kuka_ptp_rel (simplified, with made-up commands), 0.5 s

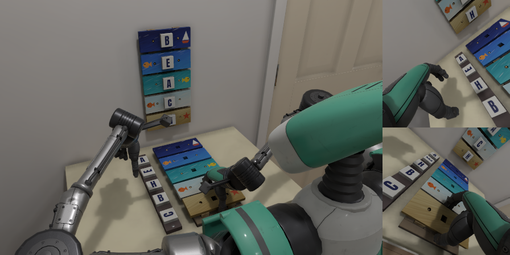R joints 109 6 -95 123 59 -100 116, 345 96 991, 12 0 -99, 99 0 12, 68, tips 15 4 124, 24 86 125, 6 88 125, -10 43 56, -22 41 51. L joints 136 79 -111 119 81 -74 42, 482 302 1084, -1 0 -100, -100 0 1, 73, tips 15 -3 124, 24 -90 125, 6 -91 125, -10 -40 66, -21 -39 59. Torso joints 244. Base. Camera -214 417 1617, 79 -35 -51, -41 -91 0

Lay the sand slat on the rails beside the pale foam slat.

R: PTP_REL {A1 -0.68, A2 2.54, A3 4.64, A4 -2.95, A5 6.14, A6 1.48, A7 -6.25}
R: GRIP(44.1)
R: SET_thumb({thumb_x 0.0, thumb_y 15.1, thumb_z 0.1})
R: SET_index({index_x 0.0, index_y -12.6, index_z 0.1})
R: SET_middle({middle_x 0.0, middle_y -12.3, middle_z 0.0})
R: SET_ring({ring_x 0.1, ring_y -3.2, ring_z 10.4})
R: SET_little({little_x 0.3, little_y -1.1, little_z 7.1})
L: PTP_REL {A1 0.04, A2 0.14, A3 0.02, A4 0.09, A5 0.00, A6 -0.03, A7 -0.05}
L: GRIP(72.8)
